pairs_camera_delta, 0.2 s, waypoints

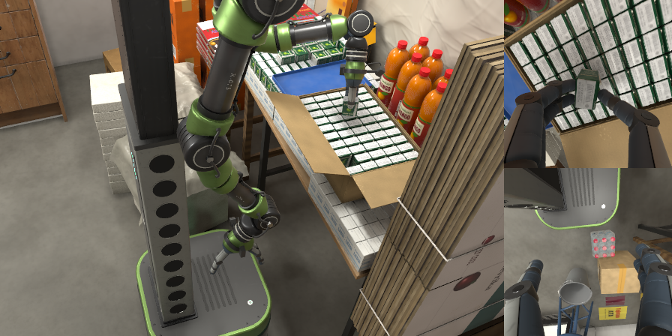R -45 288 1488, -5 69 72, 94 -20 26, 126, tips 0 -75 146, 12 74 147, -12 74 147. L 303 -209 1516, 7 61 79, -17 78 -60, 29, tips 0 22 144, 12 -24 146, -12 -24 146. Base. Camera 1976, 5 -69 -72

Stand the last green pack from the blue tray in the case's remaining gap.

R: position x=+0 y=+0 z=+0 index index_x=+0 index_y=+0 index_z=+0 middle middle_x=+0 middle_y=+0 middle_z=+0 | L: position x=-8 y=+60 z=-56 rotation rx=-4.2 ry=-11.7 rz=-7.8 grip=-15 thumb thumb_x=+0 thumb_y=-6 thumb_z=-2 index index_x=+0 index_y=+5 index_z=-2 middle middle_x=+0 middle_y=+5 middle_z=-1 | base forward=+0 left=+0 turn_left=+0.0
